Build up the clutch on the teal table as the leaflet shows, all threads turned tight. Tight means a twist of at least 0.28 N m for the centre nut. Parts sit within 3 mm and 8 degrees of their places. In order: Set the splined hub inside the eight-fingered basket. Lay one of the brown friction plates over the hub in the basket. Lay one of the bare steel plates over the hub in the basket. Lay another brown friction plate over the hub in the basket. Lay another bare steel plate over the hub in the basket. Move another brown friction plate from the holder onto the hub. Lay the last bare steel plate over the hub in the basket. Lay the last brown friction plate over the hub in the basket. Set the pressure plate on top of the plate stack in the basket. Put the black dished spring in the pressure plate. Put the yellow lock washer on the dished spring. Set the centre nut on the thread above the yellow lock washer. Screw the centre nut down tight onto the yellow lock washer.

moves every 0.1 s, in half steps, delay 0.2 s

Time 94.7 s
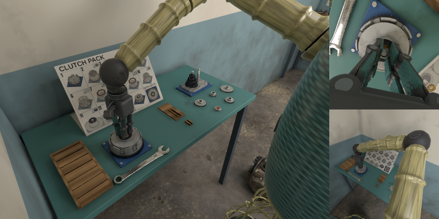C537 R461620383500600499430500572015e544507450

R499500503502610499500
R499500503502610499500
R498500504501612497500e494452444
R498500504501614497500
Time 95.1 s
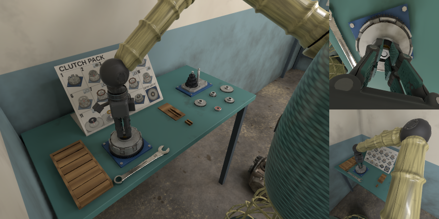C537 R461621383499600499494501600015e544499443

R498500504502612499500
R498500504503614498500
R498500504503614498500e491450419
R498498504503614498500
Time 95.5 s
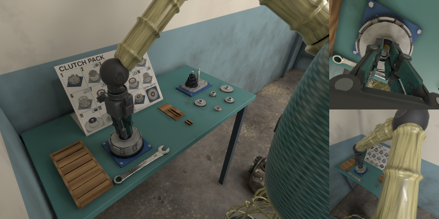C537 R461621383500600499578501562015e542487428

R498498504504610499500
R498498504503592501500e498480458
R498498504503570501511e501500502
R499498506502538499500
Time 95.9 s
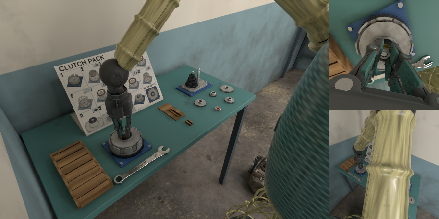C537 R461621383500600499599500489015e541480415

hold
R499500498500502500500
R499500498501496502500e501506509
R500500500500468500500e505526550
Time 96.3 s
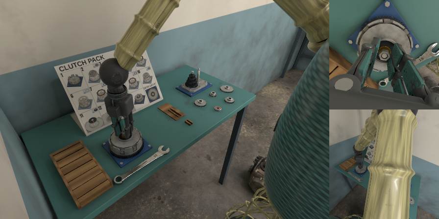C537 R461621384500600500596500472026e542481417

R502500499500434500500
R500502500500408500500
R501502497500394500500
R501500497498390501500
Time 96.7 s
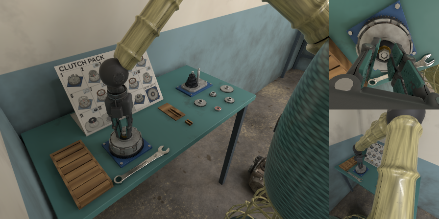C537 R461621384500600500600500506026e542485425

R501500502498390501500
R501500502500388500500
R499502498500388500500e503544544
R499502498498392501500
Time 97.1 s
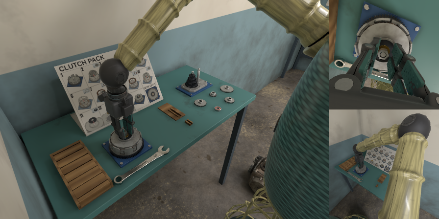C537 R461621384500600500562500579026e543496440

R502500499498394501500
R502500499500392500500
R500500500501394502500
R499502498499394503500
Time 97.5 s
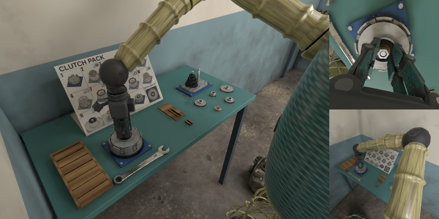C537 R461621384500600500483500599026e544506449

R501502497498394501500
R500500500500396500500
R500500500500398500500e500528514
R499500498500400500500
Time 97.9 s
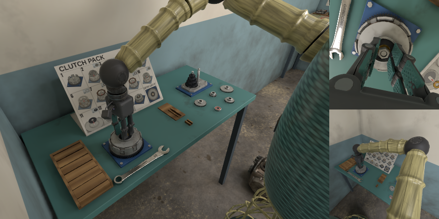C537 R461621384500600500412500547026e545517457

R501500497500398500500
R501500502500398500500
R500500500498400501500
R499500498498400501500
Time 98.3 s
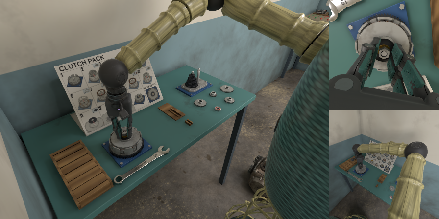C537 R461621384500600500402500481026e545522459

R501502497500398500500
R500500500501398502500
R500500500501400502500
R502500499500398500500
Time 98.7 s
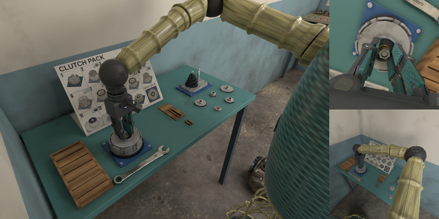C537 R460621384500600500451500413026e545529462

R500500500500410500500
R500500500500428500474
R502500499500456500500
R500500500500484500500
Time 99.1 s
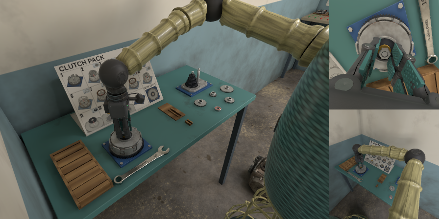C537 R461621384500600500510500401026e546533463

hold
R500500500500500500500
hold
hold
R498500501500534500500
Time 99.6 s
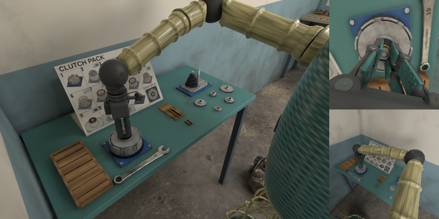C537 R461621383500600500524500403015e546534464

R499500503500570500500
R499500503500588500500
R499500503500598500500
R499500503502602499500
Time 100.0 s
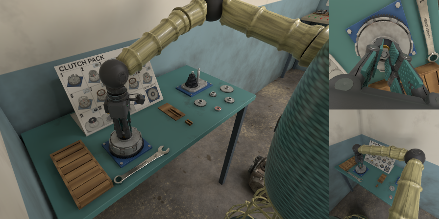C537 R461621383500600500481500402015e546531463

R498500501502602499500
R499500503502604499500
R499500503500604500500
R499498503502604499500
